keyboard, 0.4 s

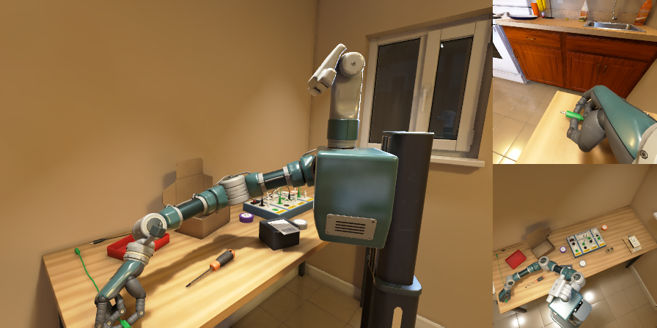R -243 430 437, 38 84 -40, -73 0 -69, 1, tips 18 34 106, 19 57 108, 7 45 63, -10 41 57, -22 41 51. Base. Camera 453, 0 16 99, 100 -2 0

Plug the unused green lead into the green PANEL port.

> d37 r47 w15 x1 ring 0 2 -1
